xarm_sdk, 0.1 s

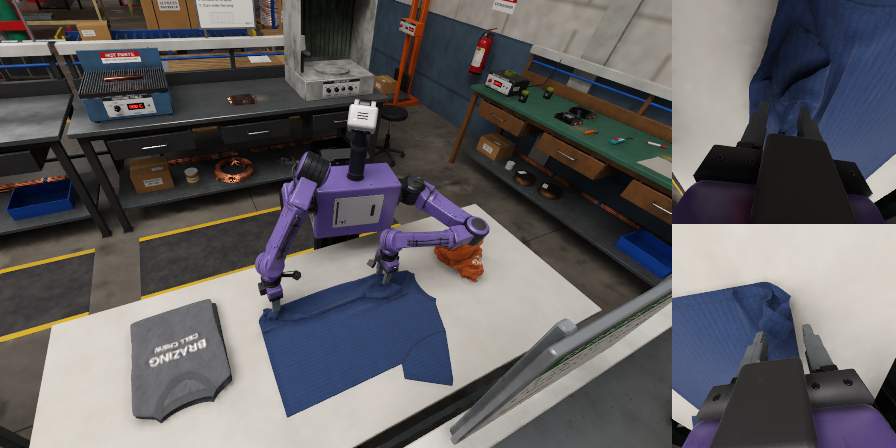R 339 -359 896, 0 0 -100, -98 -21 0, 51. L 293 86 888, 0 0 -100, 98 20 0, 42. Base. Camera 1033 -362 1909, -71 22 -67, 23 97 7
right.set_servo_cartesian([339.0, -358.9, 896.0, 179.8, -0.1, -78.1])
right.set_gripper_position(465)
left.set_servo_cartesian([293.5, 86.3, 888.0, 179.8, 0.0, 101.8])
left.set_gripper_position(384)
base.move(0.0, 0.0, 0.0)

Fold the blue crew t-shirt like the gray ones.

right.set_servo_cartesian([335.0, -352.7, 871.3, 179.7, 0.1, -78.2])
left.set_servo_cartesian([295.4, 86.9, 864.3, 179.7, 0.0, 101.8])
